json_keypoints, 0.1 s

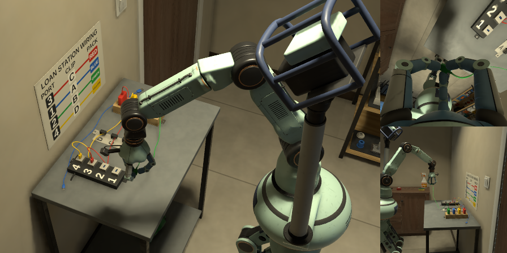R 444 242 219, 0 2 -100, 7 -100 -2, 14, tips 0 -15 131, 13 6 132, -14 7 132. Base. Camera -17 1139 1435, 22 -68 -70, -93 -36 5
{"arm": {"points": [444.1, 239.0, 339.0, 443.3, 258.9, 219.4, 445.6, 224.6, 218.6], "thumb": [0.0, -15.2, 130.9], "index": [13.2, 5.9, 132.3], "middle": [-14.2, 7.2, 132.2]}, "base": [0.0, 0.0, 0.000]}

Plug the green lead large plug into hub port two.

{"arm": {"points": [490.7, 253.8, 379.0, 488.8, 264.3, 259.0, 491.2, 244.3, 259.0], "thumb": [0.0, -15.1, 131.0], "index": [9.5, 4.8, 129.7], "middle": [-10.3, 6.3, 130.5]}, "base": [0.2, 0.0, 0.000]}
